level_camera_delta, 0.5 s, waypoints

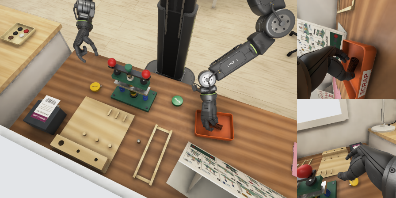R -265 591 535, 48 64 -61, -79 0 -62, 29, tips 13 10 104, 13 68 105, 5 36 62, -8 33 56, -18 32 50. L 255 768 302, 54 79 -29, 48 0 88, 40, tips 13 -13 105, 20 -66 106, 6 -66 105, -8 -34 55, -18 -33 49. Base. Camera 798, -3 87 48, 100 3 0

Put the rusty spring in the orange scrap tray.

R500501500500500500501t500500500i500500500m500500500r500500500l500500500 L507438511507483523501t500501500i500500500m500500500r500500501l500500501 B500500500
